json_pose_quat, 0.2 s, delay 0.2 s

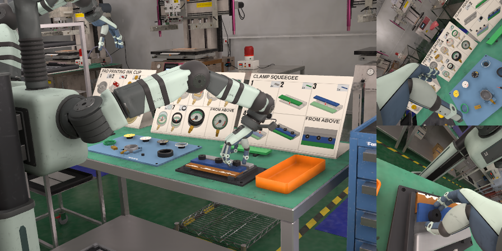R 483 -384 849, -1 0 -100, -78 63 0, 34, tips 13 16 104, 20 62 105, 5 63 105, -8 34 54. L 442 122 1218, 0 0 -100, -100 0 0, 81, tips 13 10 103, 18 -89 104, 3 -89 105, -11 -90 102. Base. Camera -610 -1126 1298, 74 63 -24, 64 -77 -6
{"right": {"position": [0.483, -0.384, 0.849], "rotation": [0.003, 0.430, -0.903, -0.001], "gripper": 0.034, "thumb": [0.013, 0.016, 0.104], "index": [0.020, 0.062, 0.105], "middle": [0.005, 0.063, 0.105], "ring": [-0.008, 0.034, 0.054]}, "left": {"position": [0.442, 0.122, 1.218], "rotation": [0.000, 0.707, -0.707, -0.001], "gripper": 0.081, "thumb": [0.013, 0.010, 0.103], "index": [0.018, -0.089, 0.104], "middle": [0.003, -0.089, 0.105], "ring": [-0.011, -0.090, 0.102]}, "base": [0.000, 0.000, 0.000]}

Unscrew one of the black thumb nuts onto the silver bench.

{"right": {"position": [0.482, -0.383, 0.848], "rotation": [0.000, -0.023, -1.000, -0.002], "ring": [-0.008, 0.034, 0.055]}, "left": {"rotation": [0.000, 0.707, -0.707, 0.000]}}
